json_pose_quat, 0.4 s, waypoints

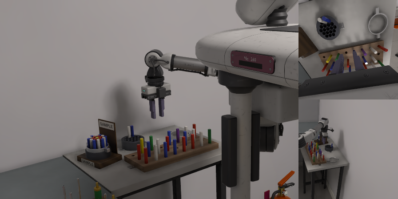R 761 85 144, 0 0 -100, 19 -98 0, 28. Camera -629 677 576, 90 -36 -24, -39 -92 -6
{"arm": {"position": [0.761, 0.085, 0.144], "rotation": [0.000, 0.995, 0.097, 0.001], "gripper": 0.028}}

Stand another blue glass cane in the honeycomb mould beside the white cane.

{"arm": {"position": [0.725, 0.056, 0.089], "rotation": [0.000, 0.995, 0.096, -0.003]}}
